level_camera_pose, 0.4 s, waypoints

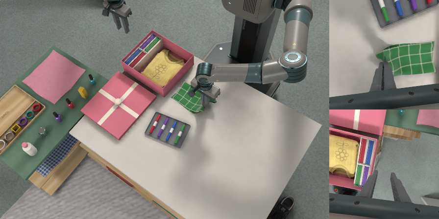R -317 1329 1144, 0 100 0, -82 0 57, 39. L 74 1464 773, 3 100 -2, -78 4 62, 3. Base. Camera 1527, -7 89 45, 100 8 0
R421832536500600500418500557039 L519866443503600498422504562003 B500500500

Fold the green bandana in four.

L513863448510599492422513562001
